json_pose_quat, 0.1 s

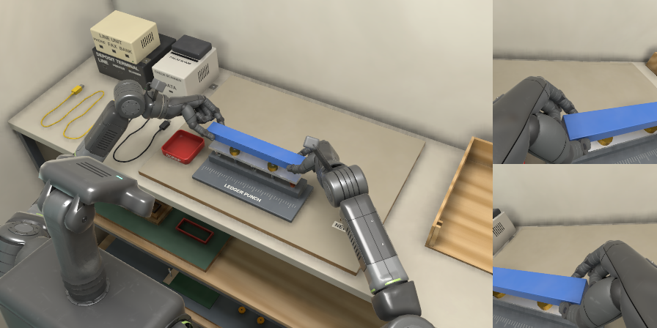R 573 -100 999, -1 77 -64, 100 1 0, 18, tips 15 24 124, 15 68 125, 6 45 63, -10 42 56, -22 42 51. L 570 123 998, 1 -77 -64, -100 -1 0, 18, tips 15 -23 124, 15 -67 125, 6 -45 63, -10 -43 56, -22 -42 51. Base. Camera -140 -474 1876, 55 40 -74, 53 -84 -6
{"right": {"position": [0.573, -0.100, 0.999], "rotation": [0.300, -0.637, -0.645, -0.298], "gripper": 0.018, "thumb": [0.015, 0.024, 0.124], "index": [0.015, 0.068, 0.125], "middle": [0.006, 0.045, 0.063], "ring": [-0.010, 0.042, 0.056], "little": [-0.022, 0.042, 0.051]}, "left": {"position": [0.570, 0.123, 0.998], "rotation": [0.297, 0.643, -0.638, 0.301], "gripper": 0.018, "thumb": [0.015, -0.023, 0.124], "index": [0.015, -0.067, 0.125], "middle": [0.006, -0.045, 0.063], "ring": [-0.010, -0.043, 0.056], "little": [-0.022, -0.042, 0.051]}, "base": [0.000, 0.000, 0.000]}

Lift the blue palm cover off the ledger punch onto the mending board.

{"right": {"position": [0.619, -0.100, 0.997], "gripper": 0.002, "thumb": [0.019, 0.061, 0.109], "index": [0.022, 0.030, 0.108], "middle": [0.006, 0.045, 0.062], "ring": [-0.010, 0.042, 0.057], "little": [-0.021, 0.041, 0.052]}, "left": {"position": [0.616, 0.124, 0.997], "rotation": [0.296, 0.644, -0.638, 0.301], "gripper": 0.003, "thumb": [0.019, -0.060, 0.109], "index": [0.022, -0.030, 0.108], "middle": [0.006, -0.044, 0.063], "little": [-0.021, -0.041, 0.051]}}
